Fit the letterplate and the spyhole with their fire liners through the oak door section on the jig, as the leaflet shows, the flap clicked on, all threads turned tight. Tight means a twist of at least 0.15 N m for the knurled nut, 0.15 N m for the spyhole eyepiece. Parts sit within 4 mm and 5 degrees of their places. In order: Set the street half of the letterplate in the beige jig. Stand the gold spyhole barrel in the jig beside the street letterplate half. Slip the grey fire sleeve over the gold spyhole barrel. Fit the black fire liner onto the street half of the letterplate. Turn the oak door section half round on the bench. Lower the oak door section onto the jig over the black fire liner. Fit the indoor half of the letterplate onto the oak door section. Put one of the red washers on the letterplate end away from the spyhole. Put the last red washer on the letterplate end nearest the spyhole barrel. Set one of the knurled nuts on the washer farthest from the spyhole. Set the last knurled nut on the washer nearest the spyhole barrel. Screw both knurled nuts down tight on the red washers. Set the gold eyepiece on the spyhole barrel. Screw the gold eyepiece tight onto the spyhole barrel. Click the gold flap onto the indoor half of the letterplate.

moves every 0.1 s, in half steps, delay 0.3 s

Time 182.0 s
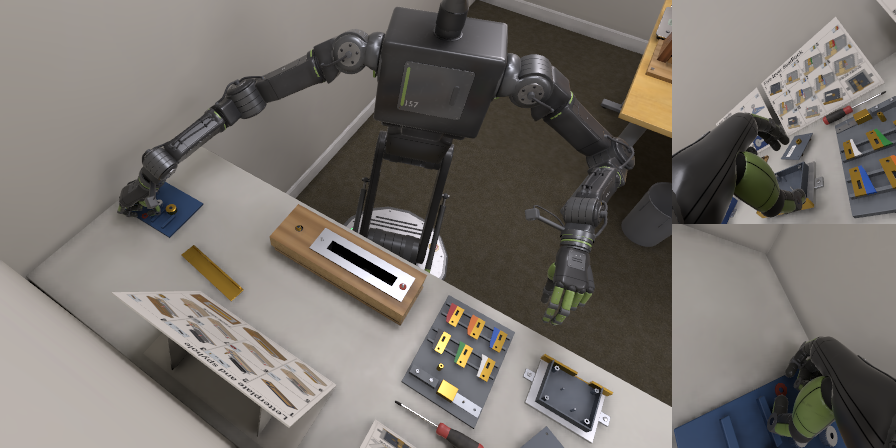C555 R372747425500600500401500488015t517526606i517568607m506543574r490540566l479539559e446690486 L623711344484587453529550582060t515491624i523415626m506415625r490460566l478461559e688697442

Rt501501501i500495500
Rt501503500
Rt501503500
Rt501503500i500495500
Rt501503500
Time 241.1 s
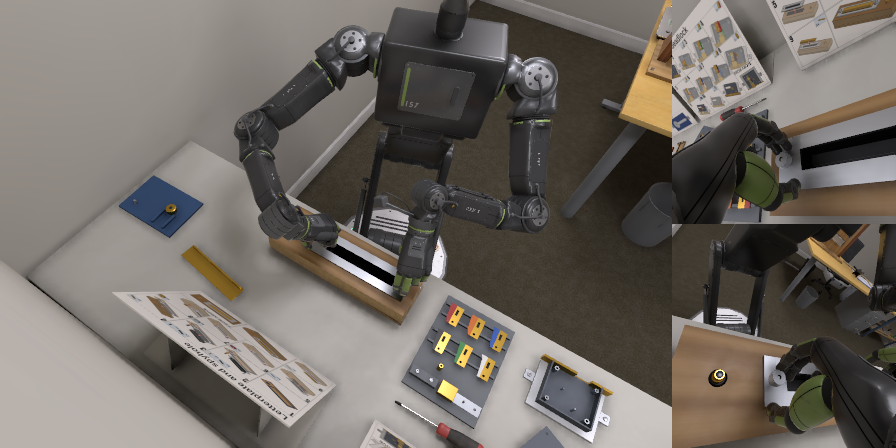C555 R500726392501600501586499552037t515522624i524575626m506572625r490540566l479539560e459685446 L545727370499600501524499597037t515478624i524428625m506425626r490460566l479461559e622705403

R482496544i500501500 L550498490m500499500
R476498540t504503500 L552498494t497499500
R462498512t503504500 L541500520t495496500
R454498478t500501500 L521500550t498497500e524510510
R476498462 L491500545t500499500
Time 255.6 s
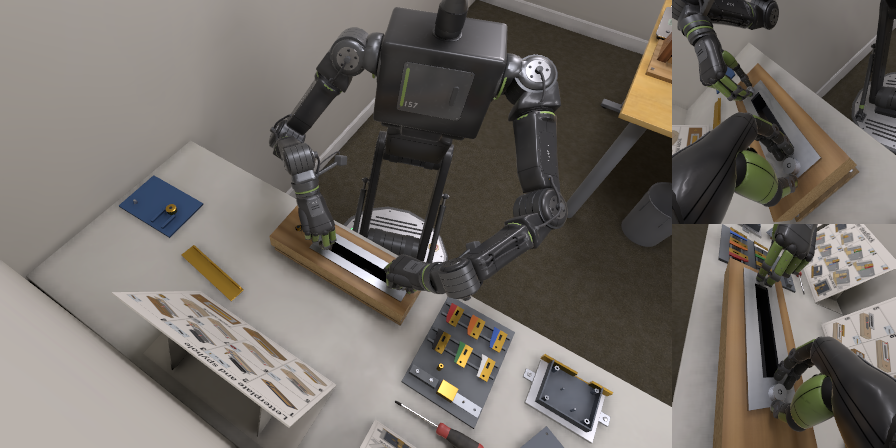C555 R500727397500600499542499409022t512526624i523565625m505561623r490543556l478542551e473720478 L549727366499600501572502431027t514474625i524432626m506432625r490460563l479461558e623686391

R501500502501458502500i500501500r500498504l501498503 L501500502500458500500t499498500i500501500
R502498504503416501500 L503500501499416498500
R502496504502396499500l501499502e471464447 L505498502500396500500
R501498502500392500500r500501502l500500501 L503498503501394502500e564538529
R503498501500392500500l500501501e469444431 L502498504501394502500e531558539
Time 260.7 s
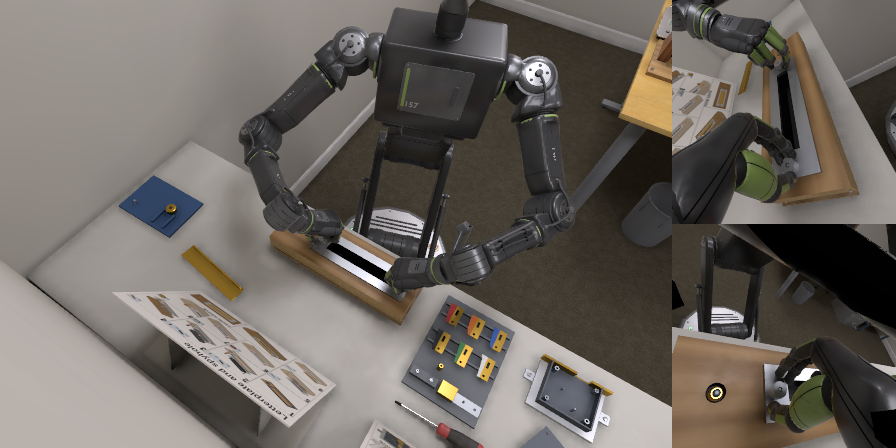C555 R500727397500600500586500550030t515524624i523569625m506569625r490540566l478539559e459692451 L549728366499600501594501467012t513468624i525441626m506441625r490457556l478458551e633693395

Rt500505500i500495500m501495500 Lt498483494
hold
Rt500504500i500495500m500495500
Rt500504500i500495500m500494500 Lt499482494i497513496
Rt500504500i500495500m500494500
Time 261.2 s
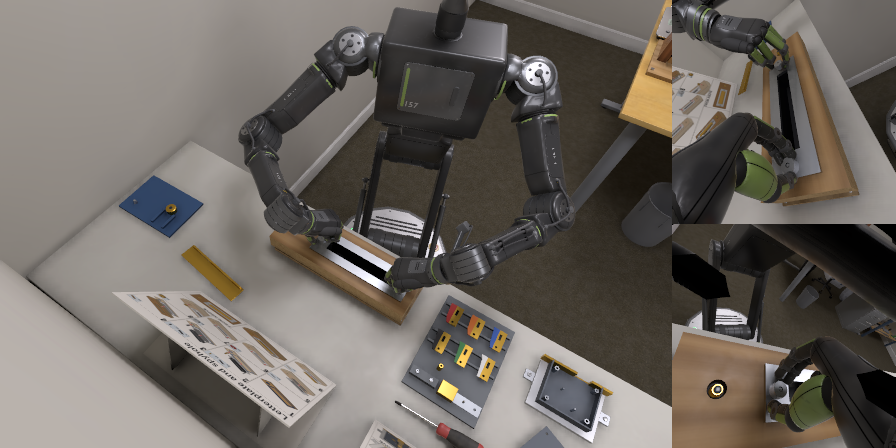C555 R500727397500600500586500552025t515526624i523566626m506566626r490540566l478539559e459691450 L549728366499600501594501467012t513468624i525441626m506441625r490457556l478458551e633693395

Rt500504500m500494500
Rt500503499i500497499m500498499
Rt501510497i499494498m499496497r500501498l501501498
Rt502517495i499491497m499493496r500500497 Lt500482494i496513495
Rt502518494i498491497m499492496r500500497l501501497
R501498502500522500500t502518494i498489496m500491496r500500497e484488513
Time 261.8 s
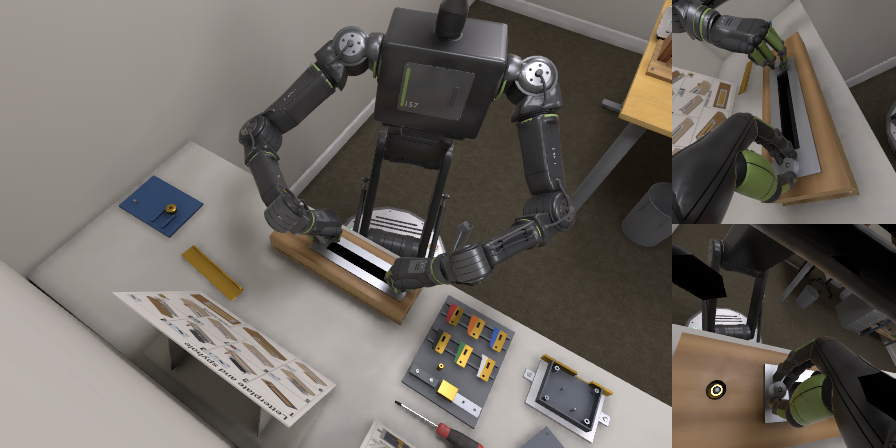C555 R500727397500600500586500552016t515530624i524561626m507560626r490540566l478539559e459691450 L549728366499600501594501467011t513468624i525442626m506441625r490457556l478458551e633693395

R502498504498564501500r500500497l500500498
R502498504498598501500r500500497l500500498e454494578
R501498502497610499500t506518494i498491497m499490496r500500497l500500498 Lt501482494
R503498501497592499500
R503498501499548498500t511518495r500501498l500501498
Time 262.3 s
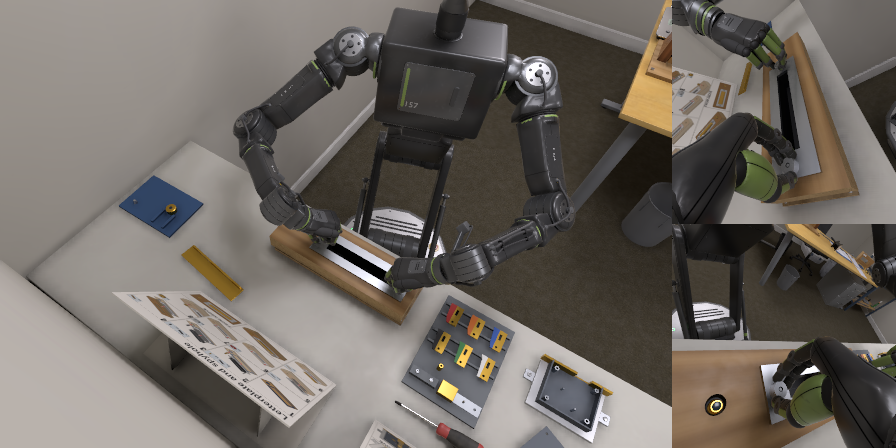C555 R500727397499600500597501523013t511532624i524559625m507560625r490540561l479540555e456690455 L549728366499600501594501467012t513468624i525441626m506441625r490457556l478458551e633693395

hold
hold
Rt512518494m500488495r500501499l500501498
Re506512498 Lt502482494m500505498
R504498498e518534497
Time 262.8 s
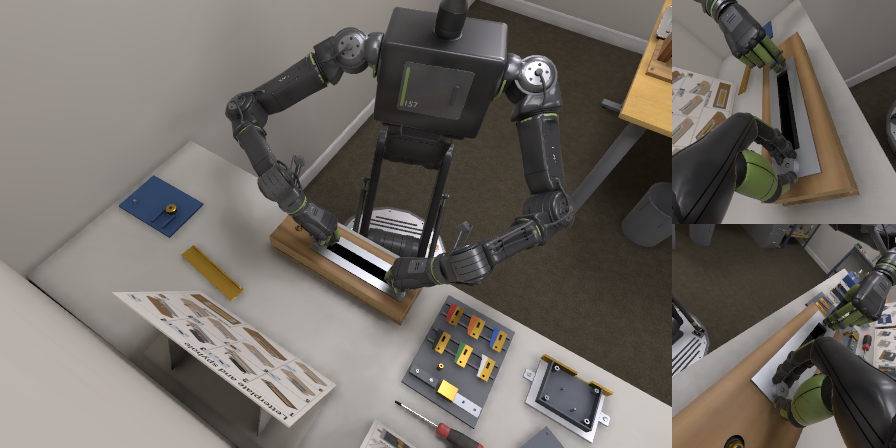C555 R500727398500600501596500471012t510533624i524557625m506561625r490541558l478541552e449689469 L549728366499600501594501467012t514468624i525442626m506441625r490457556l478458551e632693395

Rt512518494r499501499e531552496
R504496498e539558495
Re544560490
Re549560488
R506496500e555558486 Lt502483494m500504498
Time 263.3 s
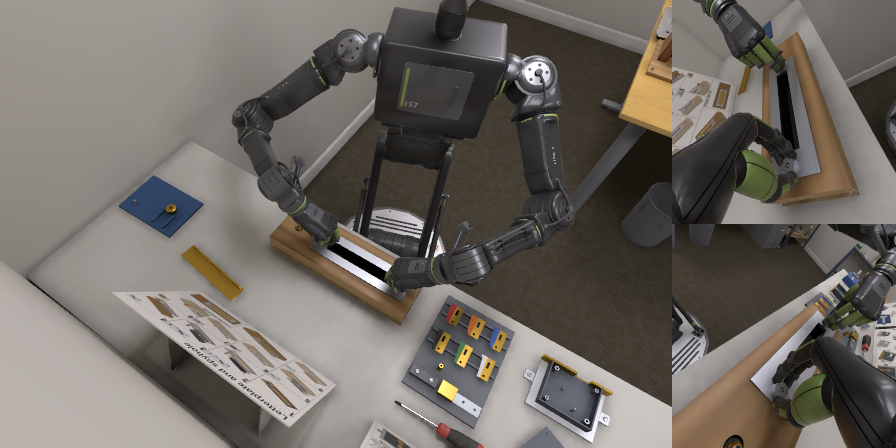C555 R500727398500600500596500471012t512532624i524558625m507560625r490542556l478542551e452695469 L549728366499600501594501467012t514468624i525442626m506441625r490457556l478458551e632693395

Re560554482 Lt503481494i497514494m500505498
Re565550479 Lt503484495i497512495m500504499
R506494500e570546475 Lt502487496i497510496m500502499
Re573542472 Lt502485495i496511496m500503499
Re557530476
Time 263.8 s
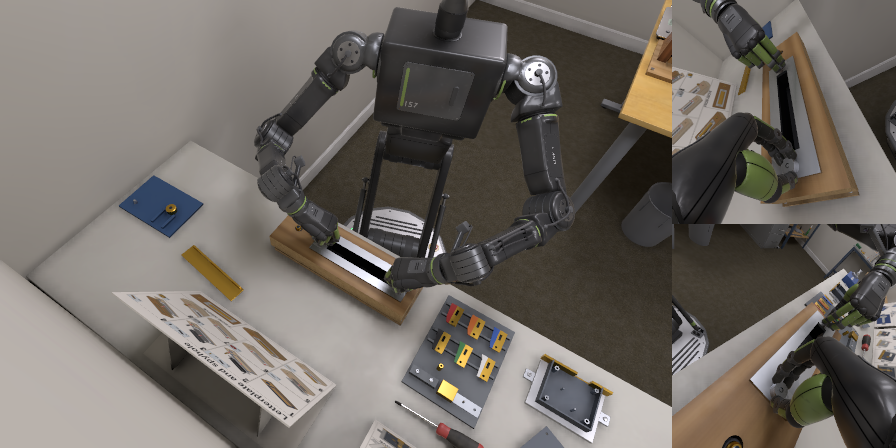C555 R500727398500600500596500471012t514532624i524558625m507560625r489542556l478542551e465710467 L549728366499600501594501467012t514468624i525442626m506441625r490457556l478458551e632693395

Lt503484495
hold
hold
Rt507513496i499495498m499493497 Lt502490497i499508497m500502499
Rt501503499i500499499m500498499 Lt500498500i500502500m500501500
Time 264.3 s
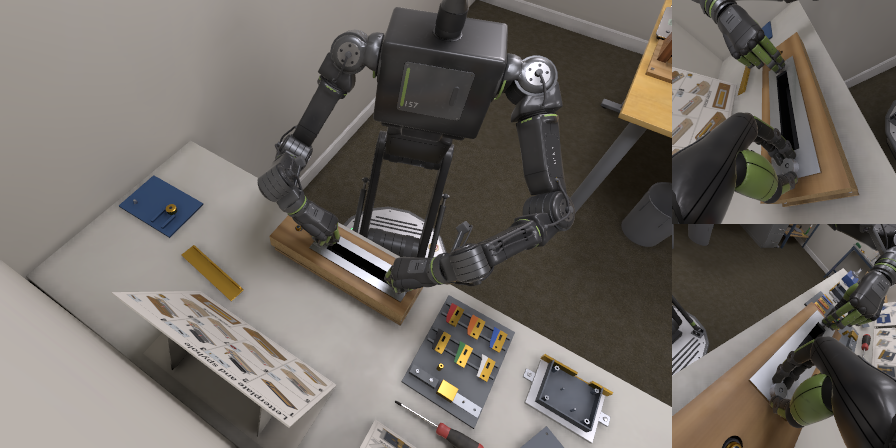C555 R500727398500600501596500470013t514531624i524558625m506559625r489542556l478542551e479719463 L549728366499600501594501467012t514468624i524441626m506441625r490457556l478458551e632693395

Rt500499500i500502500m500502500e493496499 Lt500502500i500498500m500498500
Rt500497500i500504500m500504500 Lt500503500i499496500m500496500
Rt501495500i500507500m500509500r500500501l500500501 Lt500506500i500491500m500493500r500500501l500500501
Rt501483499i500519500m500518500r500500503l500498504 Lt501509500i500487499m500490500r500502504l500502503
Ri500516501r500499503l500499503 Lt501505500i500492499r500501503l501502505
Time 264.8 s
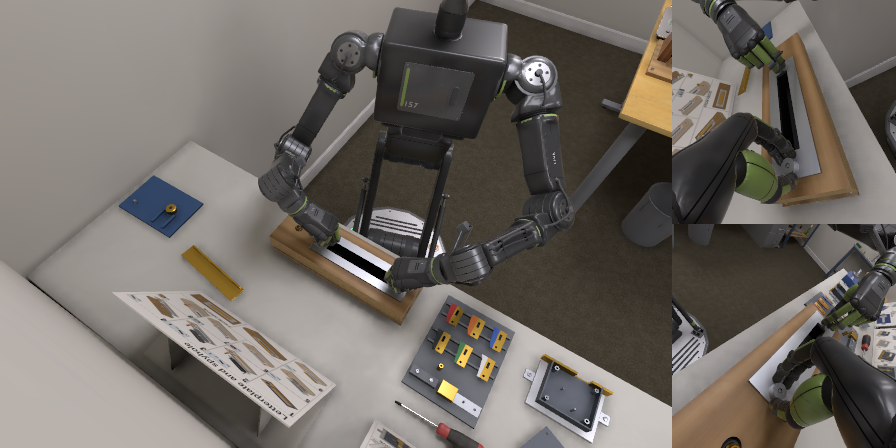C555 R500727397500600500596500471017t514528625i524560625m506560625r489542556l478542551e478718463 L549728366499600501594501467016t514470625i524440626m506440625r490457556l478458551e632693395

Rt500492500r500498507l501498505 Li499497499m500496500r500502506l501501503
Rr500499505l501500503 Lr500500504l501502503
Rl500501503 Lt500499500i500501500r500500504l501502503
Rt500501500r500500502l500500502 Lr500500502
Rr500500502e492494501 Lr500500502l500500502
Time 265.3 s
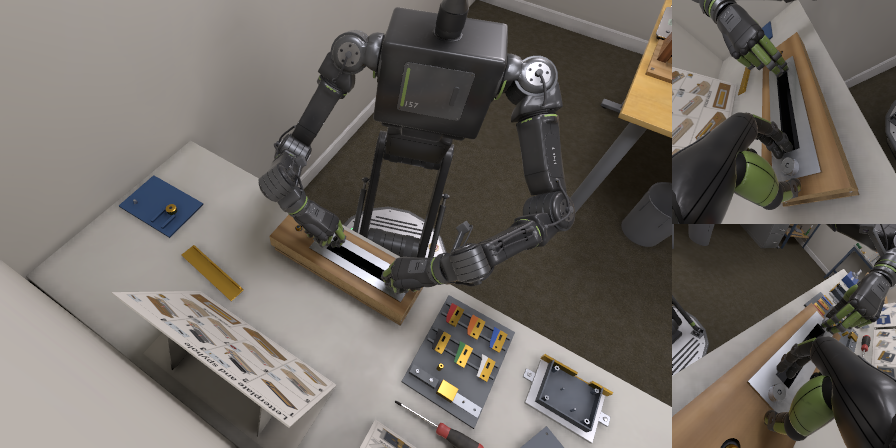C555 R500727397500600500596500471051t515513624i524578626m506579625r490540562l478540556e478718462 L549728366499600501594501467034t515478625i524429625m506429625r490459562l478460555e632693395

R501490502e481488501 L503490501
R499470503l501500501e472478495 L503470501r500501501
R491454504498506501500l501500501e462470497 L509450501499494503500r500501501l500499501
R466452512499518498500e445464519 L530446494500484506500
R441462520499528498500l500499501e437464541 L550452490499472509500
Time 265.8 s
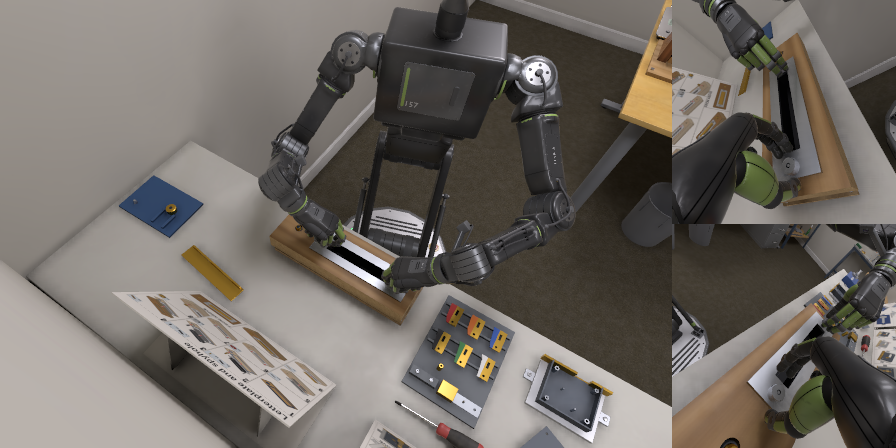C555 R500725397500600501596500471050t515514624i524578626m506579625r490540565l478540558e476717463 L549726366499600501594501467032t515477625i524429625m506429625r490459565l478461559e632693395

R429478523500534500500 L560466488498466512500
R428490524500538500500 L562476487499466513500
R429492523500538500500 L563480485501466513500
R427494522500536500500 L562482483500466511500
R425494523500536500500 L563482485498464512500
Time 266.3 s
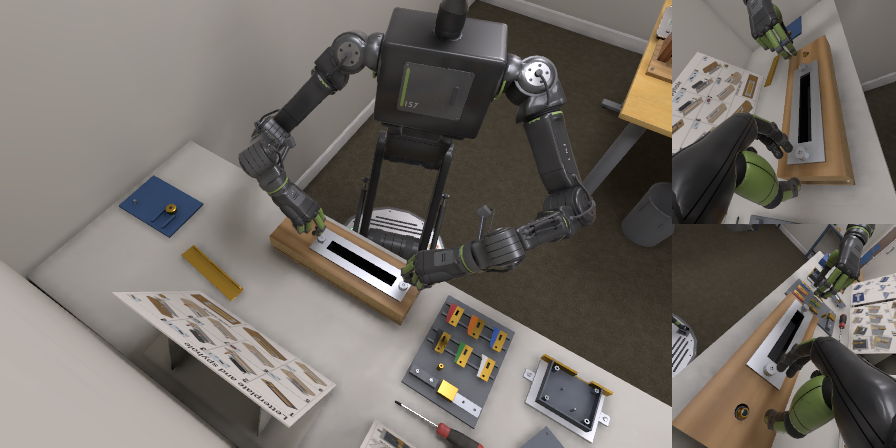C555 R487716401500600500587500450050t515514624i524578626m506579625r490541566l478539560e463709470 L559715363492600499599508488032t515477625i524429625m506429625r490460566l478461560e644691397

R425494523500538500500 L563484485496464512500
R428496524501538502500e494498537 L564484486496466512500
R428498524501536502500e498500531 L562486487498466512500
R428500524500536500500 L561490485496466510500
R427502522501536502500 L561492485496466510500
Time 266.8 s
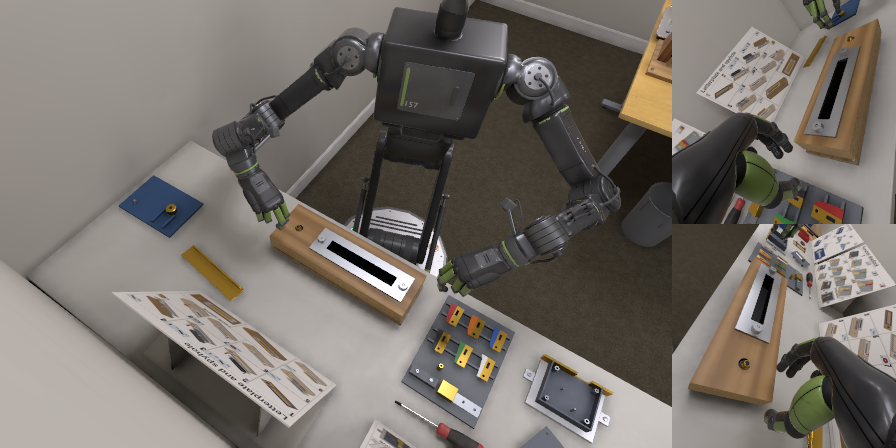C555 R464715408501600500561499421050t515514624i524578626m506579625r490541566l478539560e457707486 L577710358481598492595521524032t515477625i524429625m506429625r490460566l478461560e666692408

R427504522501536502500 L562492487496464510500
R425504523501538502500 L562494487493464509500
R428506524500538500500 L560496488490466508500
R428508524499536503500 L559498486492466508500e536494545
R427512522499536503500 L559502486492464508500e532496545
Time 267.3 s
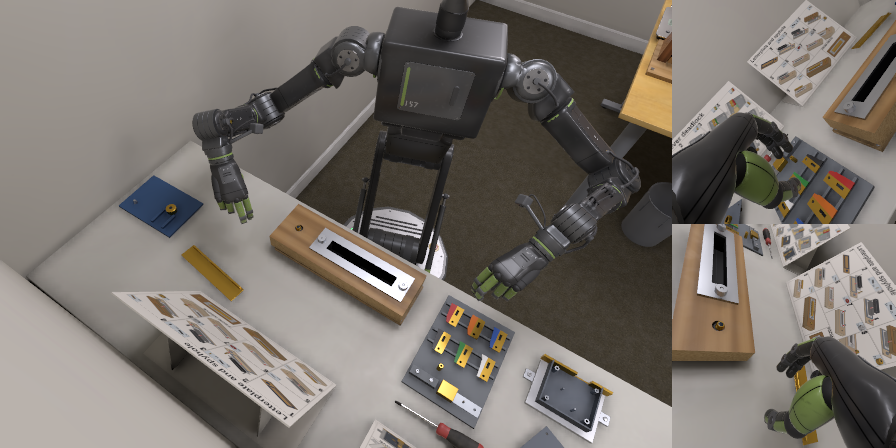C555 R446716413501600500534500406050t515514624i524578626m506579625r490541566l478539560e457707493 L592708354476595483581530550032t515477625i524429625m506429625r490460566l478461560e678691418

R427514522501536502500 L561504485490464508500e527496545
R427516522501536502500 L559504486490466508500e522500543
R426516525501538502500 L558504489490466508500e515508541
R428518524500538500500 L558504489490466508500e508518540
R428518524500536500500 L556504488492466506500
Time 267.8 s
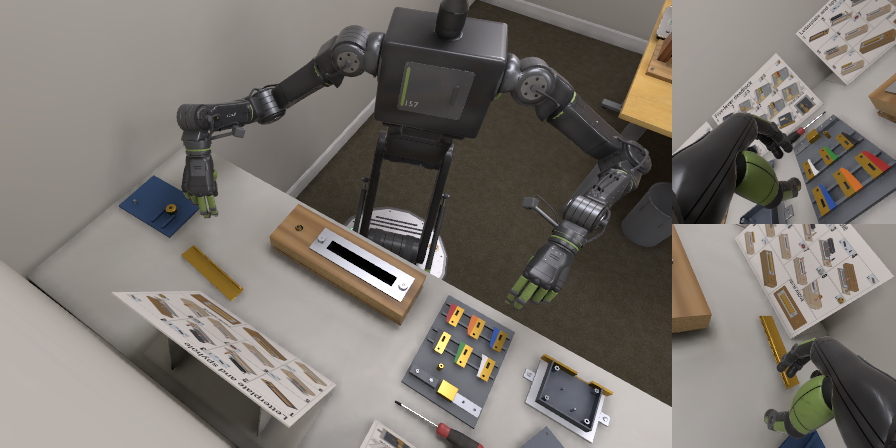C555 R426719419500600500500500400050t515514624i524578626m506579625r490541566l478539560e457707498 L608708349477592467558540571032t515477625i524429625m506429625r490460566l478461560e688688431

R427518522501536502500 L549504488493468505500
R427518522501538502500 L539502490493474505500
R427518522499538503500 L524502494
R433520521499534503500
R454526515501522502500
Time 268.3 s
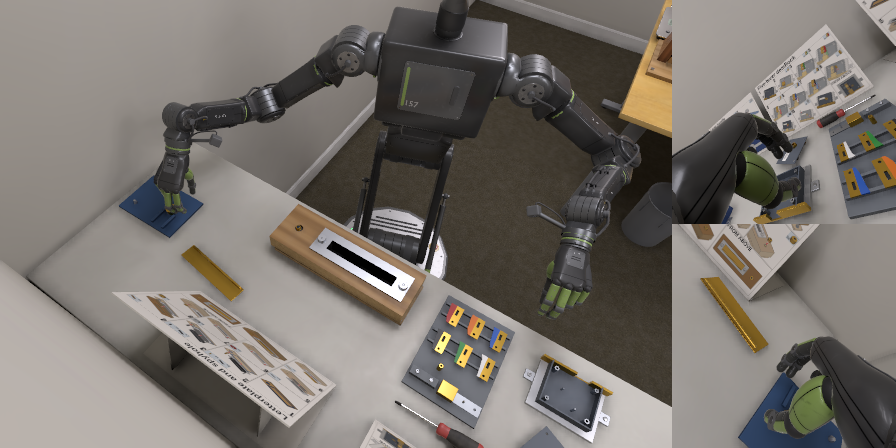C555 R406725425501600500466500406050t515514624i524578626m506579625r490541566l478539560e457706499 L623710344483587454531549581032t515477625i524429625m506429625r490460566l478461560e689694441

R477528507501512502500
R494516502
R501504502
hold
hold
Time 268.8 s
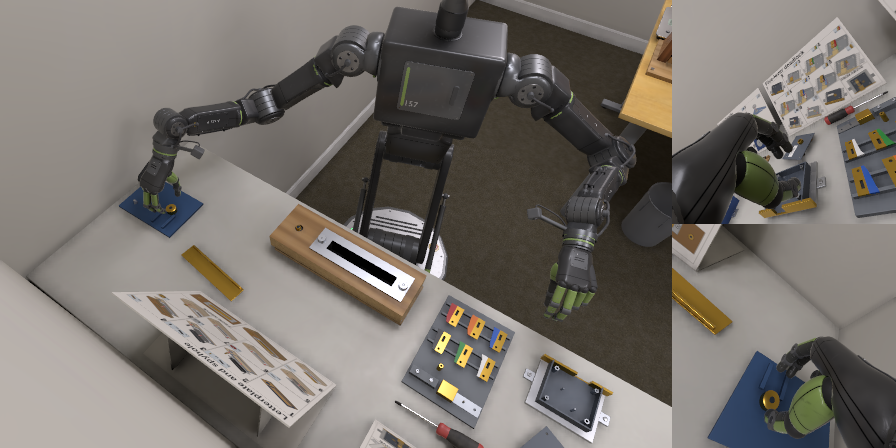C555 R392732428500600500446500416050t515514624i524578626m506579625r490541566l478539560e457706497 L624710344484587453528550582032t515477625i524429625m506429625r490460566l478461560e688696442

R498508505t500501500i499499500m500499500
R494522511t501511499i499494499m500495499r500500499l501500499
R492532512t500504500i500497500m500496500r500500501l501500500
R495532509t501513498i500493499m500493499r500500499l500501499
R498530505t500498500i500501500m500499500r500500501l500501500
R501524502m500501500
